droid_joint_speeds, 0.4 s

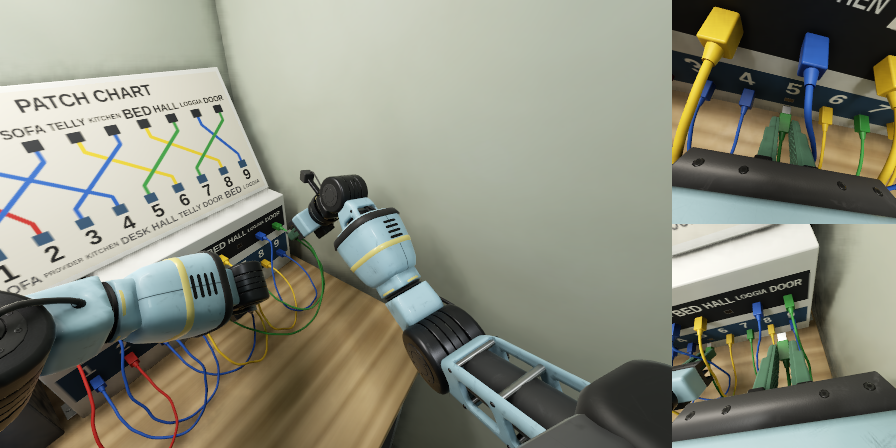R joints 67 5 -12 71 28 -80 -18, 705 -153 195, 57 36 -74, 53 -85 0, 15. L joints 105 -5 -127 59 -115 68 -69, 644 59 81, 56 36 -74, 53 -85 -1, 15. Torso joints 483. Base. Head -22 34. Camera 140 -33 604, 77 -31 -56, -37 -93 0

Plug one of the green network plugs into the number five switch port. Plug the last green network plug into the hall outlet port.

[0.00, 0.00, 0.00, 0.00, 0.00, 0.00, 0.00, 1.00, 0.00, 0.02, 0.01, -0.02, -0.01, -0.04, -0.02, 1.00, 0.000, 0.000, 0.000, 0.000, 0.00, 0.00]
